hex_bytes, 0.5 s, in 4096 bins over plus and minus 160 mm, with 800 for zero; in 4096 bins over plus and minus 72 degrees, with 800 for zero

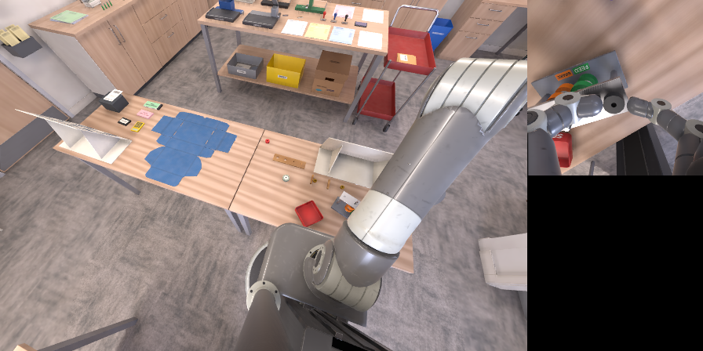R 515 806 229, 0 100 -1, 47 -1 -88, 27, tips 0 -27 158, 30 122 159, 0 24 160, -30 122 158. Base. Camera 1723, 0 88 48, 100 0 0

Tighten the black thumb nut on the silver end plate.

8047FE8027FF8017F4F4480083580880080F7F98007AE7F38008127F5800800800
